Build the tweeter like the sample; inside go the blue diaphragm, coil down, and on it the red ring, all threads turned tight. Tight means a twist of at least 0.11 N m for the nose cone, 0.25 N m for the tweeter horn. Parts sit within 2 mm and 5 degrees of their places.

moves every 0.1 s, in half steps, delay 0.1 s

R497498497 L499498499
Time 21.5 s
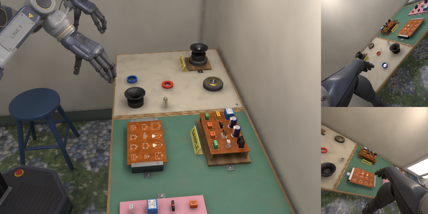C539 R446626448500600500598500480096t515488623i521606624m504606625r487607622l472604602e390601385 L420638550500600500402500520096t515512623i521394624m504394625r487393622l472396602e347641582

R497494500 L497494497
R497482500e501484501 L497482497e500484500
R496468498e500468500 L497466500e499468499
R497454497e500458500 L497454500e501456499
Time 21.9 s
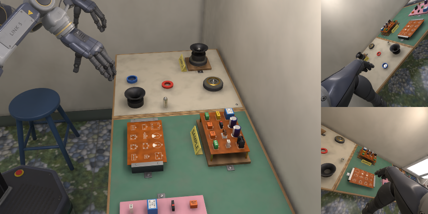C539 R446623449500600500598500480096t515488623i521606624m504606625r487607622l472604602e390599385 L420635550500600500402500520096t515512623i521394624m504394625r487393622l472396602e347640582

R497446497e500454503 L496446498e506450503
R499450499e500454503 L497448497e506452503
R497456500e501458501 L499454499e504458502
R496458498e500460500 L499458499e503460500
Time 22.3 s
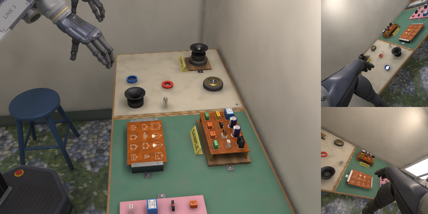C539 R446613448500600500598500480096t515488623i521606624m504606625r487607622l472604602e390589385 L420624550500600500402500520096t515512623i521394624m504394625r487393622l472396602e348629582

R497460497e500462500 L497460497e500462500
R497460497e500462500 L496460498e500460500
R497462497e500464500 L497462500e499464499
R497472500e501468499 L499472499e496472496
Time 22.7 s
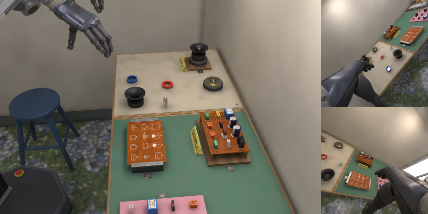C539 R446604448500600500598500480096t515488623i521606624m504606625r487607622l472604602e390580385 L420615550500600500402500520096t515512623i521394624m504394625r487393622l472396602e348620582

R497488500
hold
hold
hold
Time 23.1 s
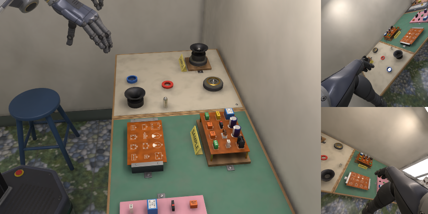C539 R446602448500600500598500480096t515488623i521606624m504606625r487607622l472604602e390576385 L420613550500600500402500520096t515512623i521394624m504394625r487393622l472396602e347617582

hold
hold
B504500500
B511500500
B519500500
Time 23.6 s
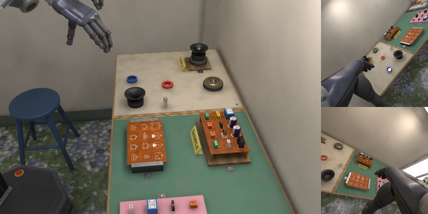C539 R446601448500600500598500480096t515488623i521606624m504606625r487607622l472604602e390576385 L420613550500600500402500520096t515512623i521394624m504394625r487393622l472396602e348617582

B526500500
B533500499
B539500499
B543500500
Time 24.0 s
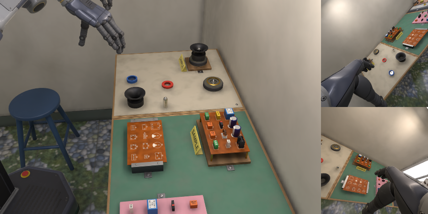C539 R459601446500600500598500480096t515488623i521606624m504606625r487607622l472604602e406576382 L434613547500600500402500520096t515512623i521394624m504394625r487393622l472396602e364616578

B547500500
B551500499
B554500499
B555500500
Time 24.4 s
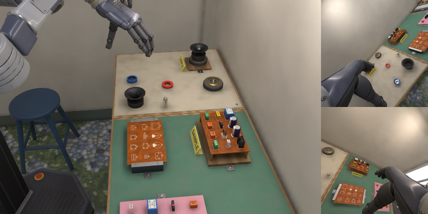C539 R478601442500600500598500480096t515488623i521606624m504606625r487607622l472604602e422576379 L452613543500600500402500520096t515512623i521394624m504394625r487393622l472396602e380616575

B556500500
B555500499
B553500499
B550500500
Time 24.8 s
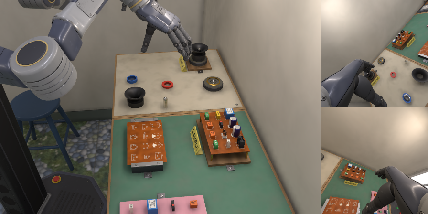C539 R502602436500600500598500480096t515488623i521606624m504606625r487607622l472604602e446576373 L477613538500600500402500520096t515512623i521394624m504394625r487393622l472396602e404616570

B546500500
B541500500
B536500499
B530500499
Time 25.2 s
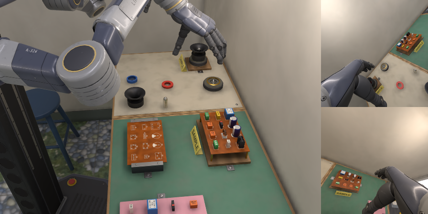C539 R523602432500600500598500480096t515488623i521606624m504606625r487607622l472604602e466576369 L498613534500600500402500520096t515512623i521394624m504394625r487393622l472396602e424616566

B523500500
B516500500
B508500500
hold
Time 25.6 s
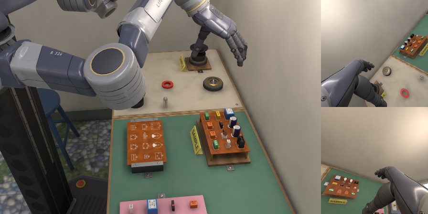C539 R534602430500600500598500480096t515488623i521606624m504606625r487607622l472604602e477576367 L509613531499600500402500520096t515512623i521394624m504394625r487393622l472396602e435617564

hold
hold
hold
hold
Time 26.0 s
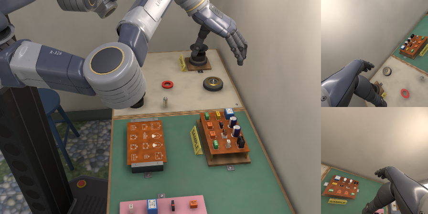C539 R533601430500600500598500480096t515488623i521606624m504606625r487607622l472604602e477576367 L508613532500600500402500520096t515512623i521394624m504394625r487393622l472396602e436617563

hold
hold
hold
R496498498 L496498498
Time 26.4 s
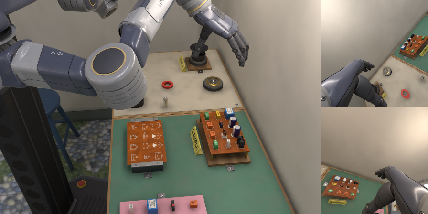C539 R534602430500600500598500480096t515488623i521606624m504606625r487607622l472604602e477576367 L509613531500600500402500520096t515512623i521394624m504394625r487393622l472396602e436616564

Lr500502500
Li501500500m501500500r500520501l501508504
Li502500500r501552487l503537506
Li502500500m502500500r502562457l507561486
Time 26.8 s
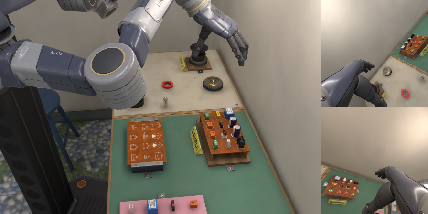C539 R534602430500600500598500480096t515488623i521606624m504606625r487607622l472604602e477576367 L509613531500600500402500520096t515512623i522394624m505394625r488407623l473401605e436616563

Lr502541447l506553460
Ll504526456
Lr501501488l500503474
Lr500500498l500500492
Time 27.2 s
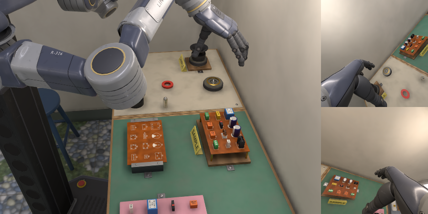C539 R534602430500600500598500480096t515488623i521606624m504606625r487607622l472604602e477576367 L509613531500600500402500520096t515512623i523394624m506394625r490460571l479462571e436617563

R495498494 L496502498t500496501i501507501m500504500r500500497l501499495
R480498481 L493520498t500488501i501515501m500512500
R463498463 L486544499i500514501m500512500
R447496446 L474564502t500487500i500511500m500512500l500500499
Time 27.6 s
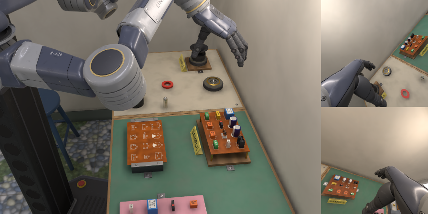C539 R532601428500600500598500480096t515488623i521606624m504606625r487607622l472604602e477576365 L508615531500600500402500520091t515507624i524403626m506399625r490460567l479461560e435618563

R436494434e464506432 L467576503500498500500t500495500i500504500m500505500
R431494428e449482422 L459582505t500494500i500503500m500505500e443582433
R429494427e435466418 L452582507501498499500t500496500i500501500m500501500e454598401
R430494431e432470427 L450574505t500487500i500505500m500505500r500499498l500500498e485606369
